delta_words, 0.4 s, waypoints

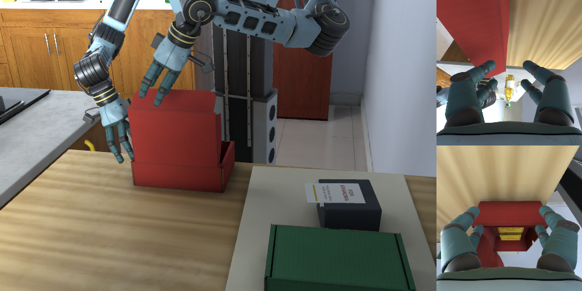R -240 540 1116, 38 92 -8, 21 0 98, 95, tips 18 -56 131, 19 56 131, -19 56 131, -19 -56 131. L -152 349 1002, -48 86 17, -21 7 -97, 42, tips 19 29 132, 19 -29 131, -19 -29 131, -19 29 131. Base. Camera 616, -2 44 90, 100 3 0

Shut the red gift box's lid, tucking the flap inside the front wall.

R down 8 away 1 tipaway 1 tipleft 1 open 1t500500500i500500500m500488502r500510502 L right 6 down 21 away 28 tipright 1 open 1i500500500m500500500r500500500 B500500500
